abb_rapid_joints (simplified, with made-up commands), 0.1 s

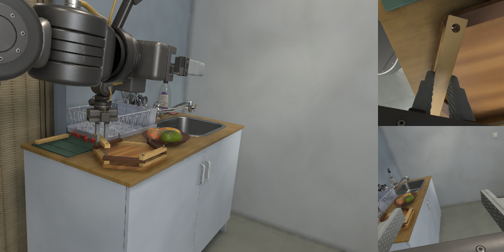R joints 98 70 -108 111 5 18 -93, 589 -252 1287, 52 85 -9, 85 -52 0, 110. L joints 83 66 -106 118 -71 -13 74, 383 425 946, 0 0 -100, 91 42 0, 20. Torso joints 859. Base. Camera 568 -764 1311, 13 96 -24, 99 -11 9
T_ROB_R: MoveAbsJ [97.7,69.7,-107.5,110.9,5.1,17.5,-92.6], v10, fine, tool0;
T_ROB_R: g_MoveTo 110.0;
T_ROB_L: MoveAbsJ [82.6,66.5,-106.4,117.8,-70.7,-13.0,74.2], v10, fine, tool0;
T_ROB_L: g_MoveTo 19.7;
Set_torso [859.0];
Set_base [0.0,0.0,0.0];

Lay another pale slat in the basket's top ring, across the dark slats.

T_ROB_R: MoveAbsJ [97.6,69.7,-107.5,110.7,5.2,17.7,-92.6], v20, fine, tool0;
T_ROB_L: MoveAbsJ [82.2,66.5,-106.5,117.7,-70.2,-13.5,73.8], v40, fine, tool0;
T_ROB_L: g_MoveTo 0.0;
Set_base [0.1,0.0,0.0];
